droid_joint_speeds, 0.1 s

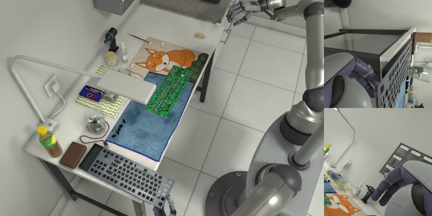R joints 53 40 78 -112 -80 48, 535 -517 203, 49 46 -74, 54 51 67, 33, tips 16 26 137, 25 76 137, 5 76 138, -14 78 134. L joints 71 53 130 -89 -74 114, 374 429 10, 62 -72 31, -68 -31 66, 34, tips 16 -26 137, 25 -76 138, 6 -76 137, -14 -77 134. Camera 177 759 1193, 31 -49 -81, -85 -53 0

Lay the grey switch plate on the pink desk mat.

[0.00, 0.00, 0.00, 0.00, 0.00, 0.00, 0.69, 0.000, 0.000, 0.000, 0.000, 0.000, 0.000, 0.000, 0.000, 0.000, 0.000, 0.000, 0.000, -0.01, 0.00, 0.00, 0.01, 0.00, 0.00, 0.71, -0.005, -0.028, 0.008, 0.000, 0.026, 0.000, 0.000, 0.021, 0.000, 0.001, 0.035, 0.000]
